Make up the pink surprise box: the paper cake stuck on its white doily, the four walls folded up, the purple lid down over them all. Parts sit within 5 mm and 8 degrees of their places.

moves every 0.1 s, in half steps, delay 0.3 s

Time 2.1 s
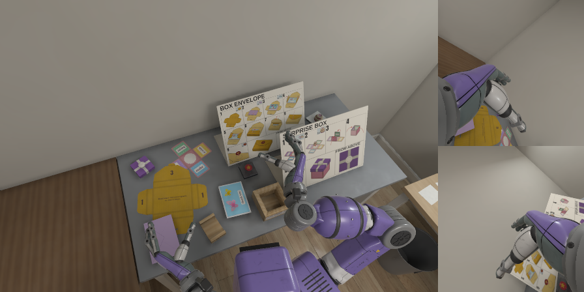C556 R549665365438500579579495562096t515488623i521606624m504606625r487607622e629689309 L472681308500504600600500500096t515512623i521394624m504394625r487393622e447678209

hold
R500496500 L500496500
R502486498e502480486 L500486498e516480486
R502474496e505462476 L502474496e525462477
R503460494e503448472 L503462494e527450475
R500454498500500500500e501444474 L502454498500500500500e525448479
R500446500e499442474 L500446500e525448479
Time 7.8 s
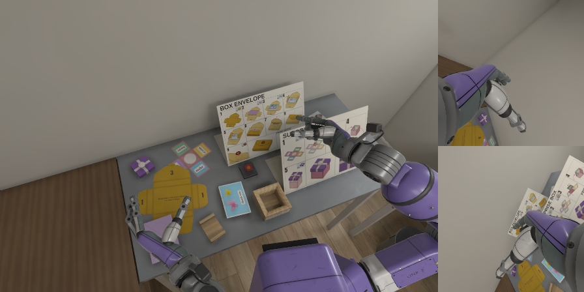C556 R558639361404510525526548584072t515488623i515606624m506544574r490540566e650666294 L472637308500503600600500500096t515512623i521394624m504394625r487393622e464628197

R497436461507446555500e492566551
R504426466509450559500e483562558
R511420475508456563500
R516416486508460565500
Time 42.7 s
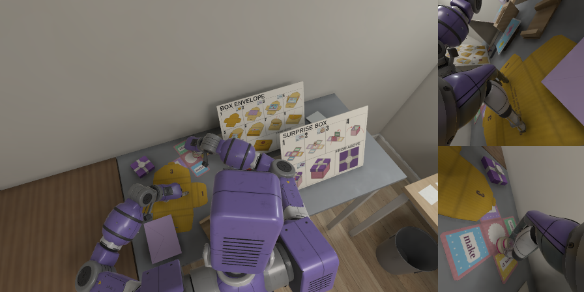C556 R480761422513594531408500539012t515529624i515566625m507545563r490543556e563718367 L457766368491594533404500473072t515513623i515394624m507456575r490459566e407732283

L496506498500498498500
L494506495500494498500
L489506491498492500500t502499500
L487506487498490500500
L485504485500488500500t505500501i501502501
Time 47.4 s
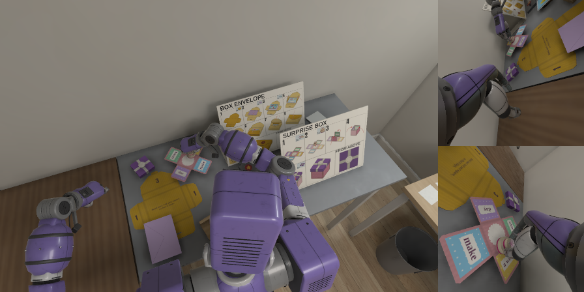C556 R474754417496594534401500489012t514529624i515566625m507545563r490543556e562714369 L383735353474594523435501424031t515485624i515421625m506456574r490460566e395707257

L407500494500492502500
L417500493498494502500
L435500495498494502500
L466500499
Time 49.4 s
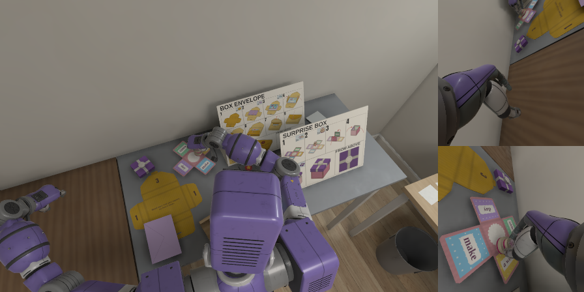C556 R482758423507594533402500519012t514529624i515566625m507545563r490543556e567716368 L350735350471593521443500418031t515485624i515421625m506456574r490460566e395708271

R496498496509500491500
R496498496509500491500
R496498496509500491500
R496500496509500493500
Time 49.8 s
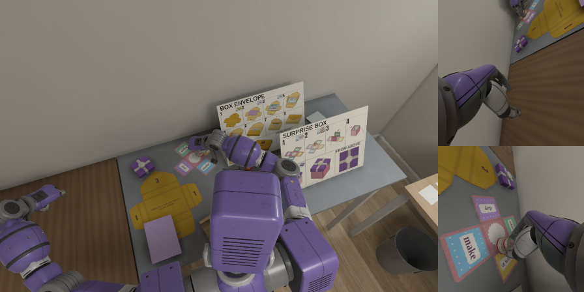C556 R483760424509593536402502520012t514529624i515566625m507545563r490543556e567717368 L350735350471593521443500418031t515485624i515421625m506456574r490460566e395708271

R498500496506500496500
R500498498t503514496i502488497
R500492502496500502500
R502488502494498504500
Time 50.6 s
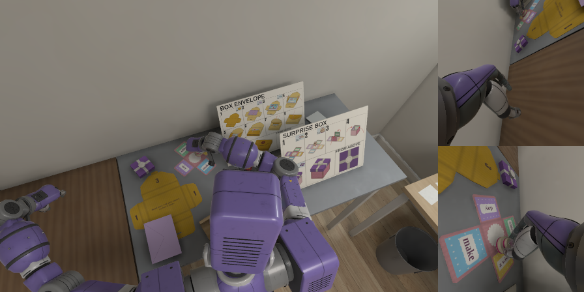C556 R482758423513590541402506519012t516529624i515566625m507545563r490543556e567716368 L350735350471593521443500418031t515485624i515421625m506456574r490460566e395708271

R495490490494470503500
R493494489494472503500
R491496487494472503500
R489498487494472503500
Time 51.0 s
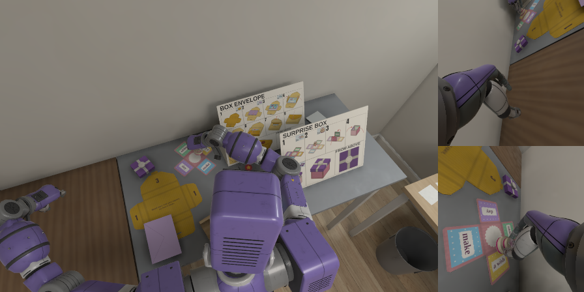C556 R482755422503592539400504498012t516529624i515566625m507545563r490543556e567714369 L350735350471593521443500418031t515485624i515421625m506456574r490460566e395708271

R487500485494472503500
R489502485496474502500
R493500491498484502500t501513496e492492503
Re498494502
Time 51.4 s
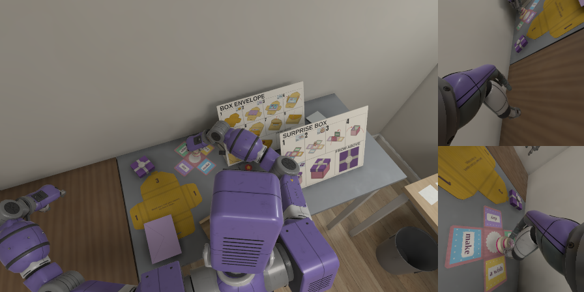C556 R480754420494593536402502480012t516529624i515566625m507545563r490543556e565714369 L350735350471593521443500418031t515485624i515421625m506456574r490460566e395708271

hold
hold
hold
hold
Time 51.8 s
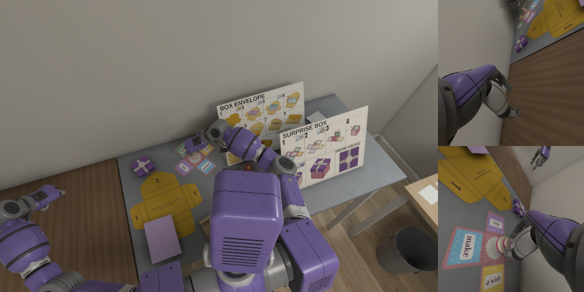C556 R478754417489594533405500468012t516529624i515566625m507545563r490543556e563714369 L350736350471593521443500418031t515485624i515421625m506456574r490460566e395708271

R502514502
R502526504
R502530502
R502526500
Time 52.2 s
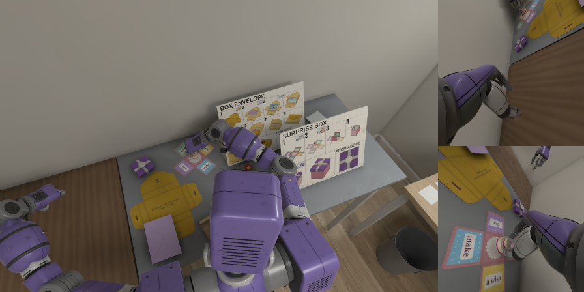C556 R478755418489594533405500468012t516529624i515566625m507545563r490543556e563715369 L350735350471593521443500418031t515485624i515421625m506456574r490460566e395708271

R500520500
R500514502
hold
hold
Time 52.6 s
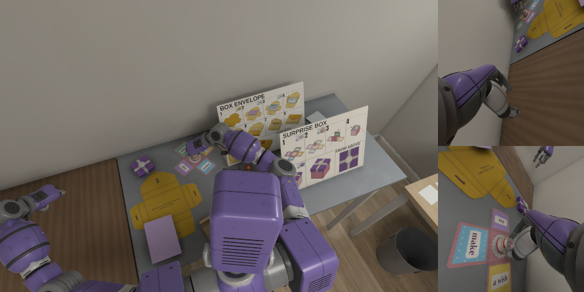C556 R478760418489594533405500468012t516529624i515566625m507545563r490543556e563717368 L350735350471593521443500418031t515485624i515421625m506456574r490460566e395708271

hold
R502498500
R502492500
R500480500
R500470500
R500462500
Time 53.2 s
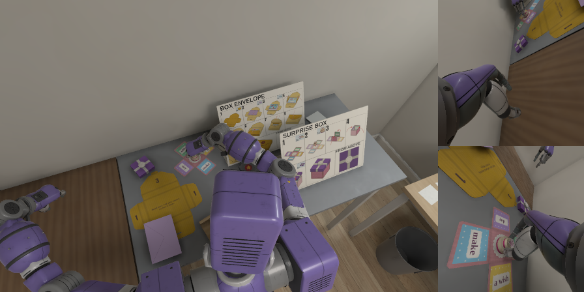C556 R478760418489594533405500468012t516529624i515566625m507545563r490543556e563717368 L350736350471593521443500418031t515485624i515421625m506456574r490460566e395708271

R500456500t500512497i502487496
R500460500
R500466500
R500482500
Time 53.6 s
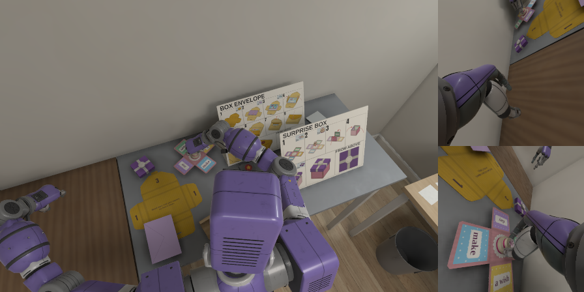C556 R478754418489594533405500468012t515529624i515566625m507545563r490543556e563714369 L350735350471593521443500418031t515485624i515421625m506456574r490460566e395708271

hold
hold
hold
hold
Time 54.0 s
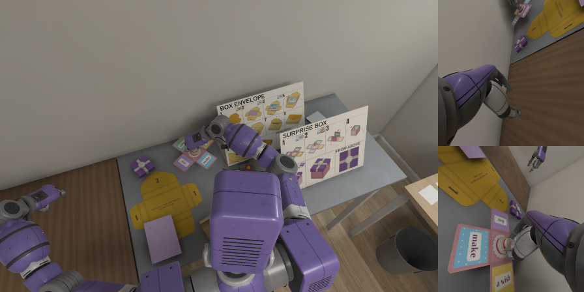C556 R478748418489594533405500468012t514529624i516566625m507545563r490543556e563712369 L350735350471593521443500418031t515485624i515421625m506456574r490460566e395708271

R498476498t502513497
R497454494e503472506
R494440472500502500500
R492446451
R488462427
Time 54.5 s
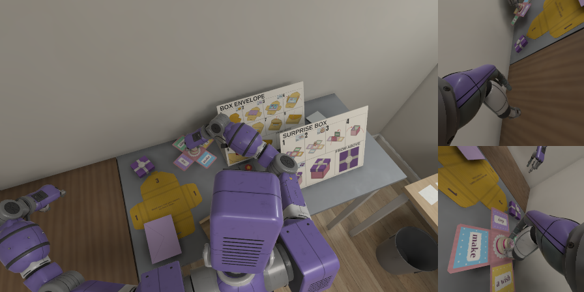C556 R478745418489594533405500468012t515528624i516566625m507545563r490543556e563711369 L350736350471593521443500418031t515485624i515421625m506456574r490460566e395708271

R484478409498502502500
R490492401
R501498398498502500500
R522502404498504500500e544502494
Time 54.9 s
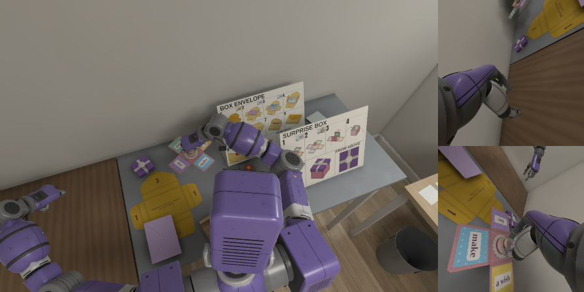C556 R475734403489594533405499470012t515528624i516566625m507545563r490543556e568707370 L350735350471593521443500418031t515485624i515421625m506456574r490460566e395708271

R540502406e557500491
R557500415498502502500
R568500422
R575500433498502500500
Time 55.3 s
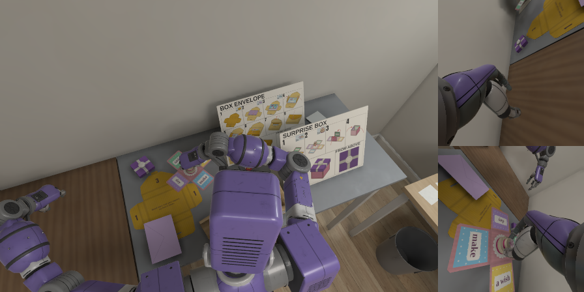C556 R478734384489594533404499472012t515529624i516566625m507545563r490543556e574708369 L350736350471593521443500418031t515485624i515421625m506456574r490460566e395708271

R572502446498502500500
R563502457
R551502466
R529500484
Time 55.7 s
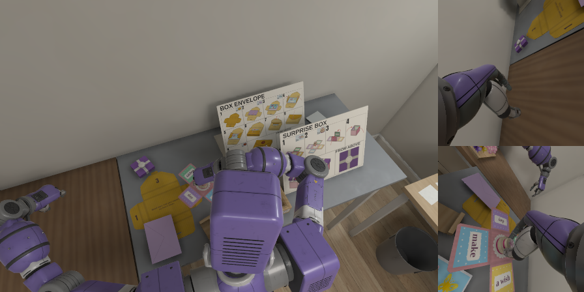C556 R492734368488594533404497473012t515529624i516566625m507545563r490543556e589708365 L350735350471593521443500418031t515485624i515421625m506456574r490460566e395708271

R510500495t502514496i501488497
hold
R500500502
B500500499
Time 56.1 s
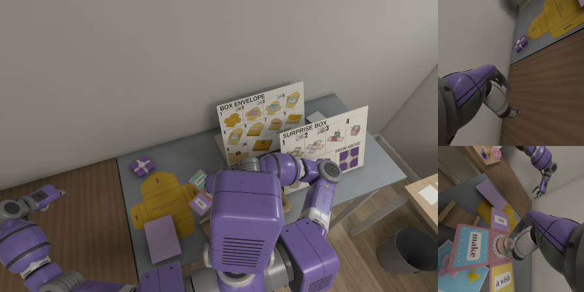C556 R501734362488594533404497473012t515529624i516566625m507545563r490543556e600708361 L350735350471593521443500418031t515485624i515421625m506456574r490460566e395708271

B498499492
B495499479
B491499464
B488498450
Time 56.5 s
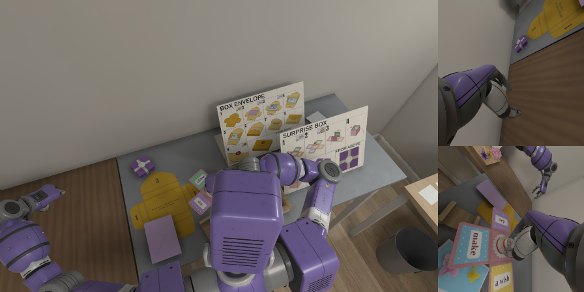C556 R502734362489594532403497474012t515529624i515566625m507545563r490543556e601708360 L351736351471593521442500418031t515485624i515421625m506456574r490460566e396708272

B485498440
B483498432
B482498429
B482498427
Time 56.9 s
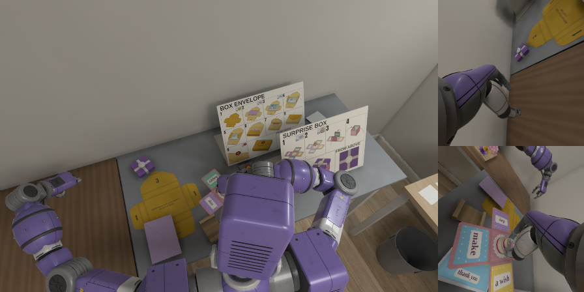C556 R518734360493594534401497488012t515529624i515566625m507545563r490543556e616708344 L367736370474593525432500427031t515485624i515421625m506456574r490460566e401708285

B483498431
B484498436
B487498446
B490499458
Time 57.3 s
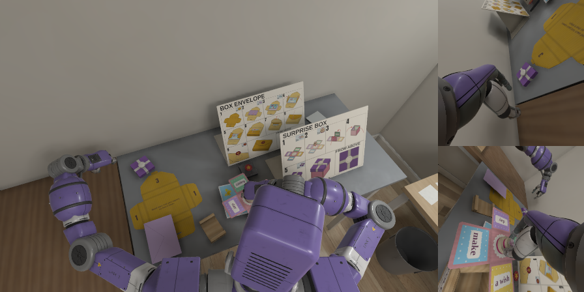C556 R543734352500594535400497509012t515529624i515566625m507545563r490543556e635708315 L397735393480593530418500443031t515485624i515421625m506456574r490460566e412708303

B493499471
B497499486
hold
hold
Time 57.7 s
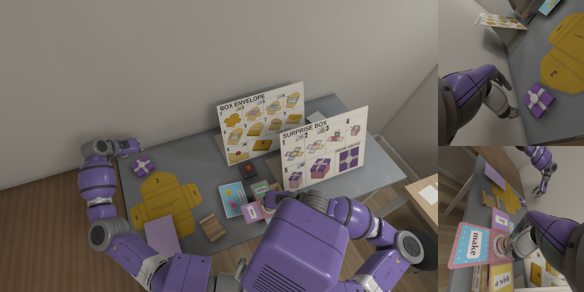C556 R556734344505594534402497522012t515529624i515566625m507545563r490543556e643708296 L418735404484593532411500455031t515485624i515421625m506456574r490460566e420708313

hold
hold
hold
hold
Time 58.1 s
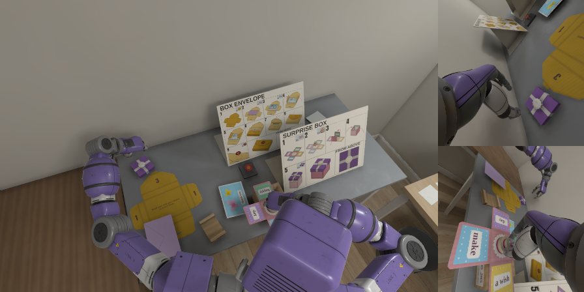C556 R557734344505594534403497522012t515529624i515566625m507545563r490543556e644708295 L419736405484593532411500455031t515485624i515421625m506456574r490460566e421708314

R505510518
R510520537
R513526549
R514526551
R514524546
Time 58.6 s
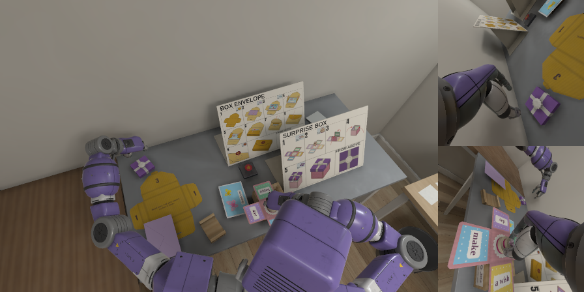C556 R558735345505594534403497523012t515529624i515566625m507545563r490543556e643708295 L419735405484593532411500455031t515485624i515421625m506456574r490460566e421708314

R511520536
R505512518
hold
hold
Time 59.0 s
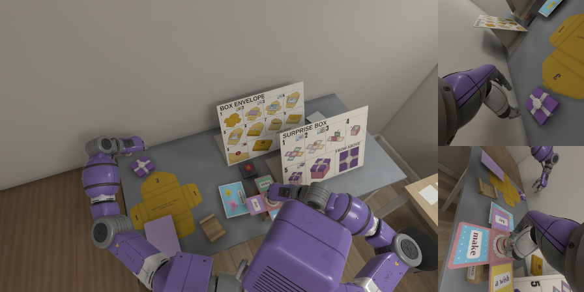C556 R560740356505594534403497522012t515529624i515566625m507545563r490543556e642711296 L419735405484593532411500455031t515485624i515421625m506456574r490460566e421708314

R500498500
hold
hold
hold
R500510500502498499500
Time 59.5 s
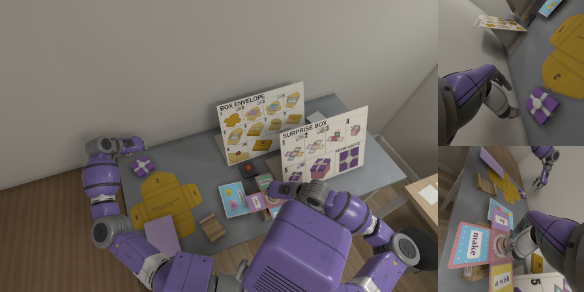C556 R561742358505594534403497522012t515529624i515566625m507545563r490543556e641712297 L419735405484593532411500455031t515485624i515421625m506456574r490460566e421708314

R501522502502496499500
R501524502500496500500t501512496i502487496
R501520502
R500510500500498500500
R500504500t501510498i502490498
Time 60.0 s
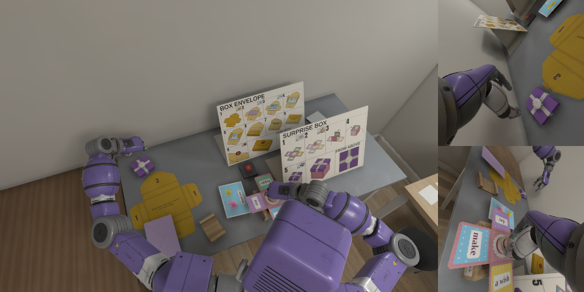C556 R561744358505594535402497521012t515529624i515566625m507545563r490543556e641713296 L419735405484593532411500455031t515485624i515421625m506456574r490460566e421708314

Rt500504499i500497499
Rt500499500i500501500
Ri500502500
Rt500498500i500502500
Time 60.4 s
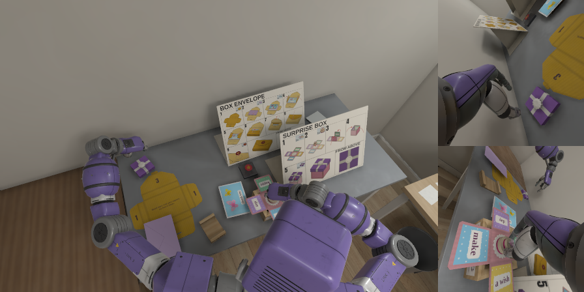C556 R561747358505594535402497520012t515528624i515566625m507545563r490543556e641714296 L419735405484593532411500455031t515485624i515421625m506456574r490460566e421708314

Rt500498500i500502500
Rt500493500i500505500m500500502r500499501
Rm500499506r500499505
Rm500498507r500497507
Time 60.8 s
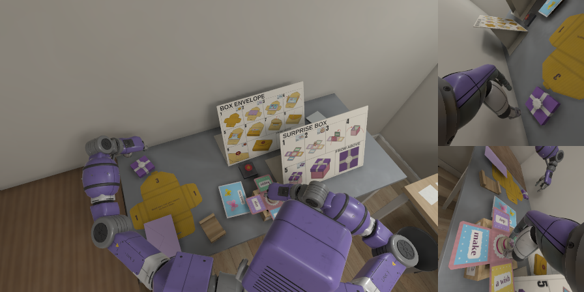C556 R561747358505594535402498520016t515526624i515569625m507545563r490543556e641714296 L419735405484593532411500455031t515485624i515421625m506456574r490460566e421708314

Ri500502500m500499507r500498507
Rm500500505r500499505
hold
hold
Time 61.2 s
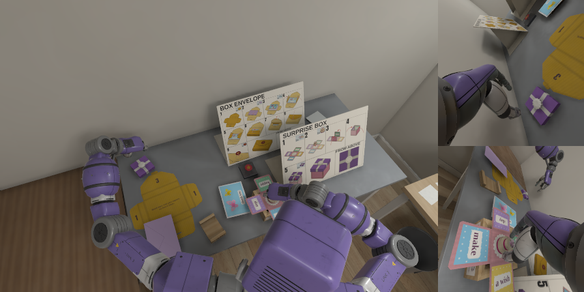C556 R561747358505594535402498520023t515520624i515574625m507543571r490540563e641714296 L419735405484593532411500455031t515485624i515421625m506456574r490460566e421708314

R500498500m500500501
R500496500
R500488500
R500480500
R500476500496500498500
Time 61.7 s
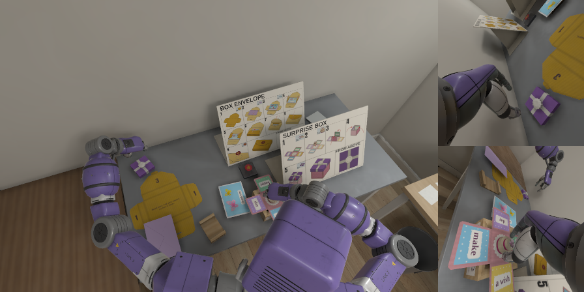C556 R561746358505594535402498520024t515520624i515574625m507543574r490540565e641714296 L419735405484593532411500455031t515485624i515421625m506456574r490460566e421708314

R501476502493500497500
R502476506492502496500
R503478508492502496500
R501486504
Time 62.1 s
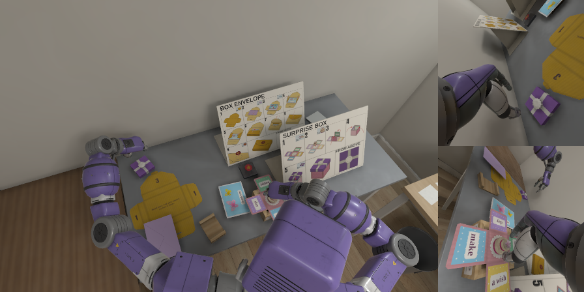C556 R561742358505594533402499520024t515520624i515574625m507543574r490540565e641712298 L419735405484593532411500455031t515485624i515421625m506456574r490460566e421708314

R501494502497500499500
hold
hold
hold
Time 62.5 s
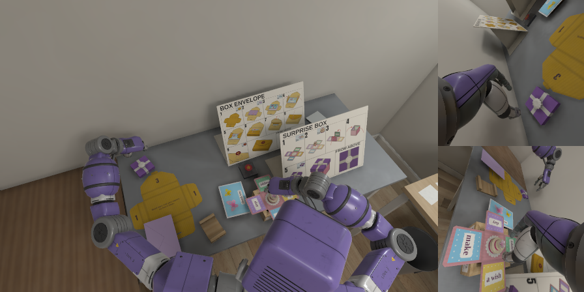C556 R562739359508595529402502520024t515520624i515574625m507543574r490540565e639710300 L419735405484593532411500455031t515485624i515421625m506456574r490460566e421708314

Rt515507501i500512500m499500506r500499502
Rt540525494i502532497m498510531r500499516
Rt551546478i505556482m497553550r497525548
Rt536560462i508551476m498597528r493577546
Rt501561455i509533477m500596493r493597516
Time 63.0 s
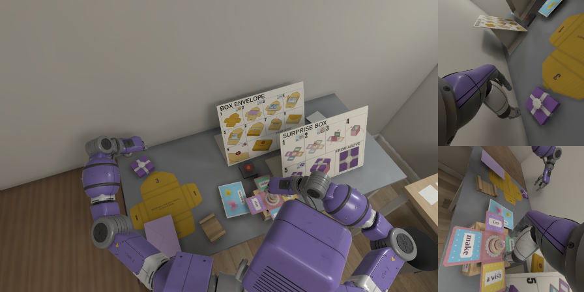C556 R562739359508596528402502520025t518521624i515577625m506543576r490540566e639710300 L419735405484593532411500455031t515485624i515421625m506456574r490460566e421708314

Rt486540470i507514487r496577482
Rt490516487i503502498m501511492r500526486
Rt497501500i498488511m500491507r500505495
Rt498486510i491459526m499456520r501476514
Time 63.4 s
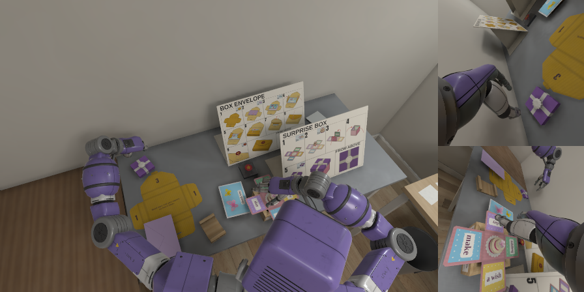C556 R562739359508596528402502520034t567593582i524640601m504644611r483625614e639710300 L419735405484593532411500455031t515485624i515421625m506456574r490460566e421708314

Rt489472513i491429526m500414501r503433512
Rt476460507i495424512m502411464r506409478
Rt468459496i500451501m503445454r506431452
Rt477472495i501479497m502484470r503472456
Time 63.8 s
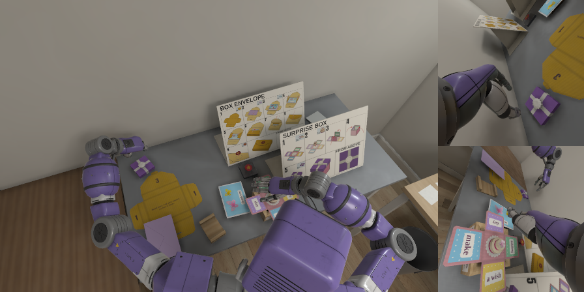C556 R562739359508596529402502520017t558598580i522626613m504632618r483633608e639710300 L419735405484593532411500455031t515485624i515421625m506456574r490460566e421708314

Rt487484494m500497491
Rt494495497m500499494r501499493
R500502500t498498498i500497499m500500495r500500496
R500506500t499498499i500496499r500501497
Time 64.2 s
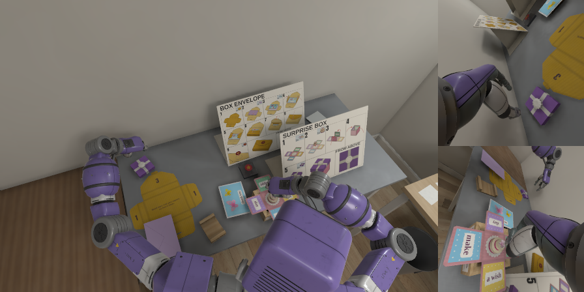C556 R562739359508596529402502520000t528550585i516554626m506544581r490540574e639710300 L419735405484593532411500455031t515485624i515421625m506456574r490460566e421708314

R500508500
R502510499t499499499
R501510497
Ri500499500
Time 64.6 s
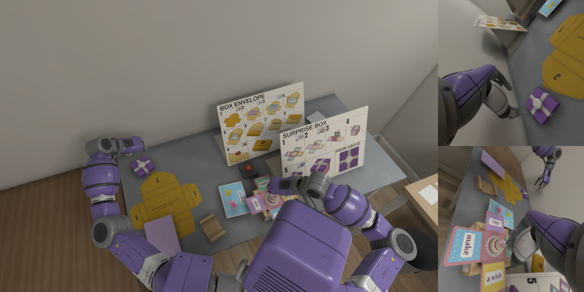C556 R562739359508596529402502520000t522545581i517550625m506543575r490540567e639710300 L419735405484593532411500455031t515485624i515421625m506456574r490460566e421708314

R500502500
hold
hold
hold
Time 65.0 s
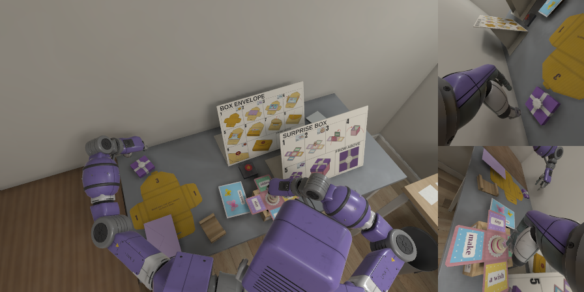C556 R562741359507596528402502520000t521544580i517548625m506543575r490540566e640711300 L419735405484593532411500455031t515485624i515421625m506456574r490460566e421708314

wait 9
R500504500
R498508501
R498510501
R499510498
R499512498e503496498
R499514498e503496498
